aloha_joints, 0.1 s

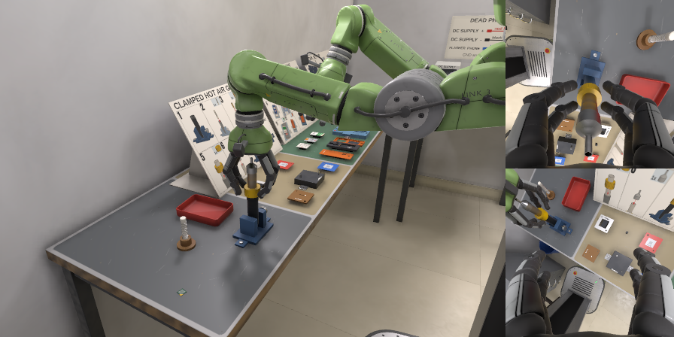R joints 5 -39 66 100 149 138 -155, 431 -137 231, 32 33 -89, 35 -92 -21, 126, tips 18 -74 147, 18 74 147, -18 74 147, -18 -74 147. L joints -13 -10 73 38 135 126 -29, 515 99 123, 0 0 -100, 100 5 0, 37, tips 18 26 147, 18 -26 146, -18 -26 146, -18 26 146. Torso joints 776. Base. Camera 262 742 492, 33 -85 -42, -94 -35 -3
[-0.224, -0.166, 1.272, 0.656, 2.363, 2.202, -0.503, 0.29, 0.018, 0.026, 0.147, 0.018, -0.026, 0.146, -0.018, -0.026, 0.146, -0.018, 0.026, 0.146, 0.079, -0.676, 1.156, 1.744, 2.607, 2.401, -2.697, 1.00, 0.018, -0.074, 0.147, 0.018, 0.074, 0.147, -0.018, 0.074, 0.147, -0.018, -0.074, 0.147, 0.776, 0.000, 0.000, 0.000]

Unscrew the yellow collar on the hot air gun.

[-0.223, -0.174, 1.269, 0.664, 2.376, 2.188, -0.514, 0.22, 0.018, 0.021, 0.147, 0.018, -0.022, 0.146, -0.018, -0.022, 0.146, -0.018, 0.022, 0.146, 0.079, -0.676, 1.156, 1.745, 2.607, 2.401, -2.697, 1.00, 0.018, -0.074, 0.147, 0.018, 0.074, 0.147, -0.018, 0.074, 0.147, -0.018, -0.074, 0.147, 0.776, 0.000, 0.000, 0.000]
